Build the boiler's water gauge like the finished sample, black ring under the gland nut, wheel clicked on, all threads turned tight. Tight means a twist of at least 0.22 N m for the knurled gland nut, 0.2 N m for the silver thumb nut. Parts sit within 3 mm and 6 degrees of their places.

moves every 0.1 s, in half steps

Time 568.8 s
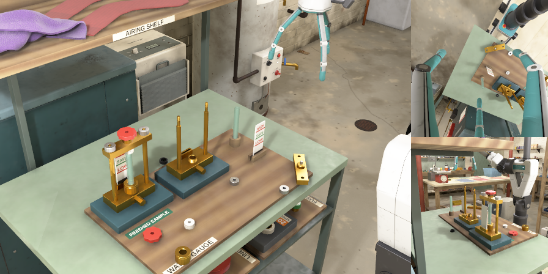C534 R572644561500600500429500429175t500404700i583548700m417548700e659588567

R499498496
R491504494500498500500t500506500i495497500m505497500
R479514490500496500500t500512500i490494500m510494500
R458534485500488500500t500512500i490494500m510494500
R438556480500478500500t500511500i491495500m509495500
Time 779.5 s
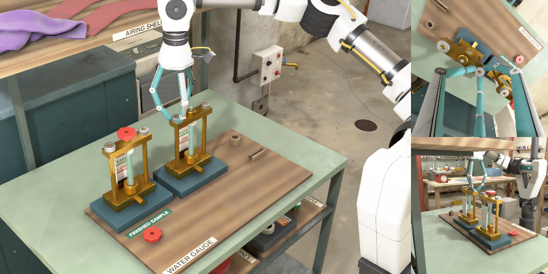C534 R486665520500600500438500421020t500484698i515507698m487509699e574601538

R501496497502516499500
hold
R501498497500510500500m514481492
hold
hold
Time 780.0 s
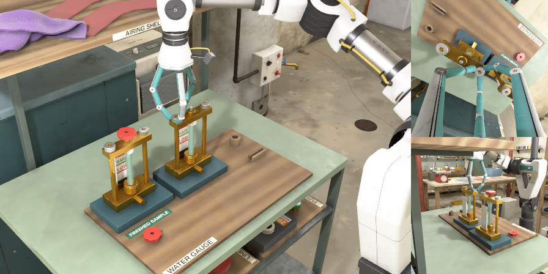C534 R486665520500600500433500426020t500484699i515507698m487509699e574601538

Ri476497492m514480492
hold
R501498497500506500500
R501498497500512500500
R501498497501514502500
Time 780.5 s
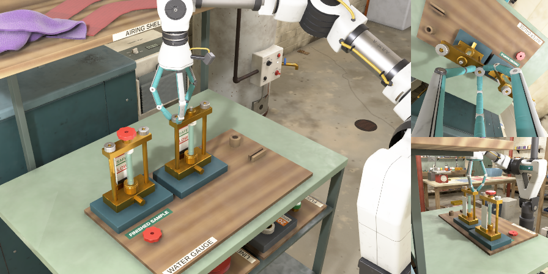C534 R486665520500600500431500428020t500484699i515507699m486509699e574601538

Rt501514495i475498492m513480492
hold
R501498497500504500500
hold
Rt501513496i475499492m513479492
Rt501510497i483496494m510484494
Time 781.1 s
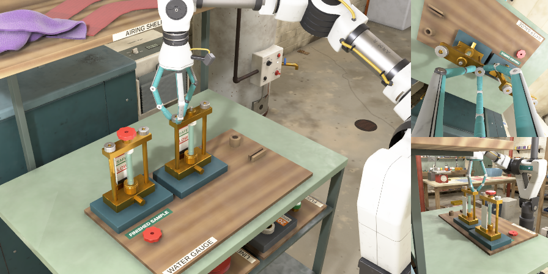C534 R486665520500600500429500430021t500483698i516507699m486509699e574601538

Rt500503499i494500498m503494498
Rt500499500i500501500m499500500
Rt500499500i501501500m499500500
R501496494t500498500i501501500m498500500
Rt500498500i501501500m498501500
Rt500497500i502502500m497501500
R501498497t500499500
Rt500498500m498501500
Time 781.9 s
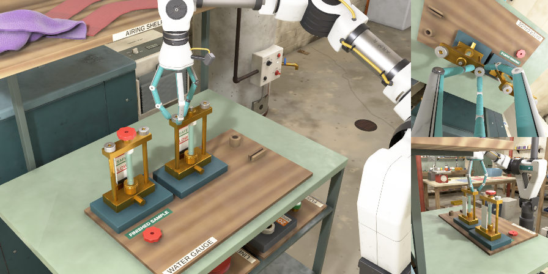C534 R486665520500600500428500430030t500479699i519510699m482511699e574601538

Ri501501500m498501500
Rt500498501
hold
Ri500501500
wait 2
R501478494t500494500i505503500m495502500
R505458489t500490500i509505500m491505500
R516450477500498500500
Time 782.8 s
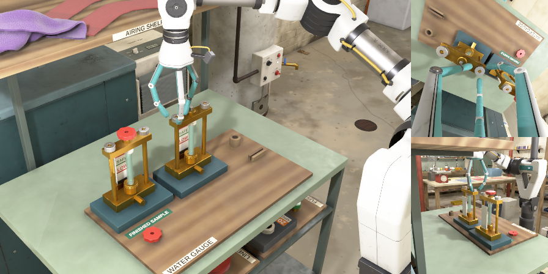C534 R487663520500600500428500430045t500471700i525514699m475514699e574600537

R528462464500494500500t500496500
R542490445500492500500
R548518428500490500500
R536544408500488500500
R515560391500486500500
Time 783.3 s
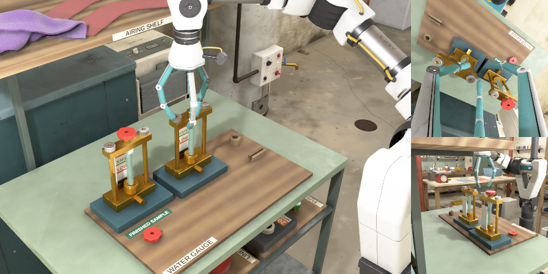C534 R494661510499600500432500427054t500467700i529517699m471517699e578597539

R486568381499484498500
R464570379501482497500
R446570382499482498500
R437570386500482500500
R436574391500482500500
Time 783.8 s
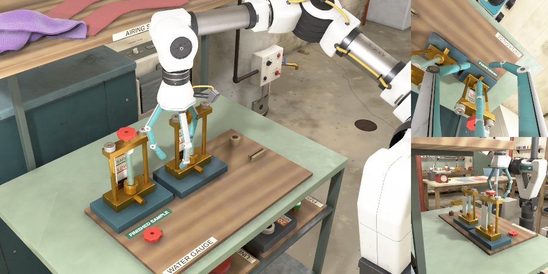C534 R487675487501600500441500419054t500467700i529517699m471517699e565602529

R434580397501482502500
R441592407501482502500
R448604417499482503500
R459610436498484501500
R471610454498488501500
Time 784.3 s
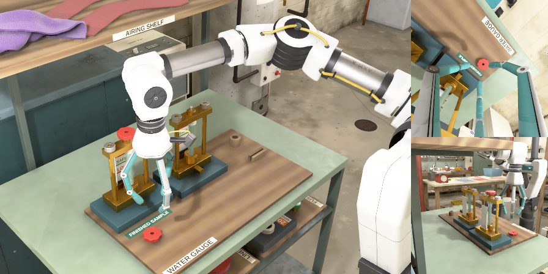C534 R476694470501600500451501413054t500467700i529517699m471517699e552614515

R484592472500492500500
R493572486501494502500
R497542492
hold
hold
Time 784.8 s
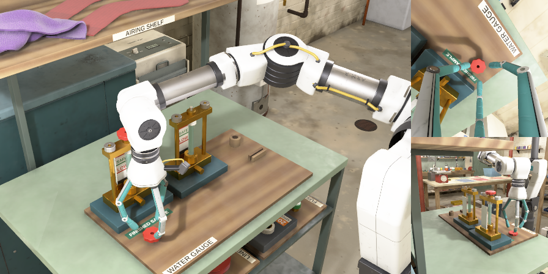C534 R473708466500600500455500411054t500467700i529517699m471517699e549622512

hold
hold
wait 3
R503498501
hold
hold
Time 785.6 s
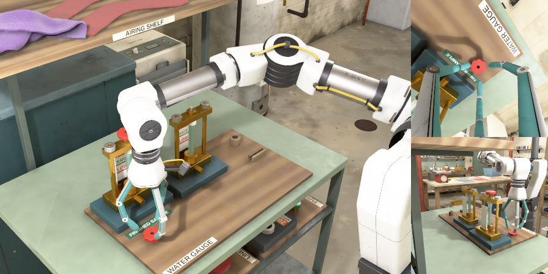C534 R473708466500600500455500411054t500467700i529517699m471517699e549622513

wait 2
R506510501
R508520504
R508528504
R504526502
R502520499
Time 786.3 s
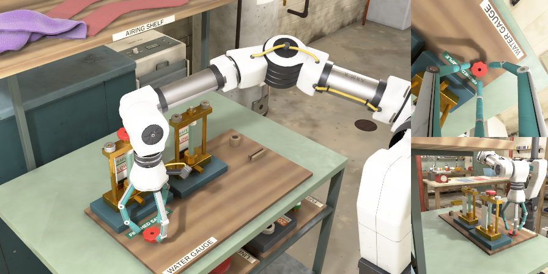C534 R474712467500600500455500411054t500467700i529517699m471517699e549623514

R502512499
R502506499
hold
hold
Rt500503500i498499500m502499500
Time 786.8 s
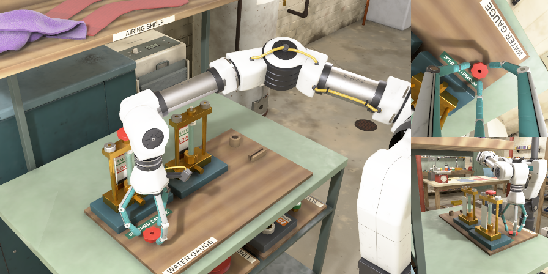C534 R474713467500600500455500411054t500467700i529517699m471517699e549624514

Rt500509500i493496500m507496500
Rt500511500i490494500m510494500
Rt500507498i492495498m509495498
Rt500515495i481489493m519489493
Rt500525491i469482487m531482487
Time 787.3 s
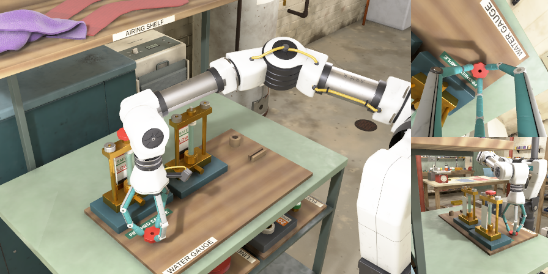C534 R474713467500600500455500411030t500479698i519510697m482512698e549624514

Rt500522493i475486491m526483489
Rt500518494m523485491
Ri474487490m524484490
Rt500520493i473486489m526484489
Rt500521493i471485489m527483489
Ri470484488m528482488
hold
R503490501
R505470504
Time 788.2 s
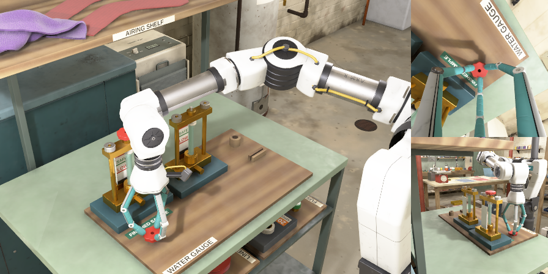C534 R474713467500600500455500411029t500480697i520509698m482512698e549624514

R514442517
R525414534500502500500
R539400553
R550392570
R558394581500502500500
